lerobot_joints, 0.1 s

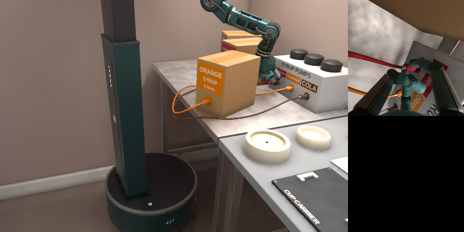R joints 48 38 35 4 -85 -39, 466 -327 869, 57 4 -82, 80 -26 54, 24, tips 0 29 106, 15 9 150, -12 7 149. Torso joints 822. Base. Camera -417 -1195 1290, 38 81 -45, 91 -42 0
{"j1.pos": 48.5, "j2.pos": 37.5, "j3.pos": 35.2, "j4.pos": 4.0, "j5.pos": -84.7, "j6.pos": -38.7, "grip.pos": 16, "thumb_x.pos": 0.0, "thumb_y.pos": 29.3, "thumb_z.pos": 106.5, "index_x.pos": 15.0, "index_y.pos": 8.7, "index_z.pos": 150.0, "middle_x.pos": -12.5, "middle_y.pos": 7.2, "middle_z.pos": 149.1, "t1.pos": 821.5, "forward.pos": 0.0, "left.pos": 0.0, "turn_left.pos": 0.0}

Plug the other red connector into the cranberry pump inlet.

{"j1.pos": 46.9, "j2.pos": 47.9, "j3.pos": 13.5, "j4.pos": 4.6, "j5.pos": -72.5, "j6.pos": -38.2, "grip.pos": 6, "thumb_x.pos": 0.0, "thumb_y.pos": 30.2, "thumb_z.pos": 106.4, "index_x.pos": -4.9, "index_y.pos": -2.3, "index_z.pos": 137.9, "middle_x.pos": 5.7, "middle_y.pos": -3.3, "middle_z.pos": 137.5, "t1.pos": 821.4, "forward.pos": -0.1, "left.pos": 0.0, "turn_left.pos": 0.0}
